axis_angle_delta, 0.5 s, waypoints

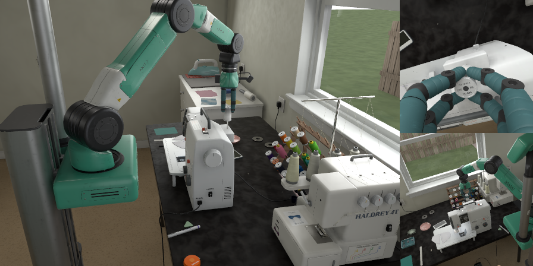R 519 346 364, 0 0 -100, -26 -97 0, 0, tips 19 -8 145, 18 8 145, -18 8 145, -18 -9 145. Camera 179 -853 795, 17 90 -40, 98 -19 0

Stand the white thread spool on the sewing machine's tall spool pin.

position: 0.0 0.0 -3.4; thumb: -0.1 0.5 -0.2; index: 0.0 -1.2 -0.5; middle: 0.0 -1.1 -0.5; ring: 0.0 1.3 -0.6
